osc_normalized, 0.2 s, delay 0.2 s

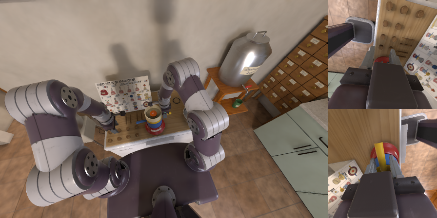R 403 -102 191, 0 1 -100, -100 0 0, 40. L 343 228 235, 0 0 -100, 100 1 0, 44. Base. Camera 10 -14 894, 52 -12 -84, -22 -98 0

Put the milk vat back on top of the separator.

[0.001, -0.043, 0.155, -0.002, 0.003, 0.042, 0.15, 0.000, 0.000, 0.000, 0.000, 0.000, 0.000, 0.06, 0.000, 0.000, 0.000]
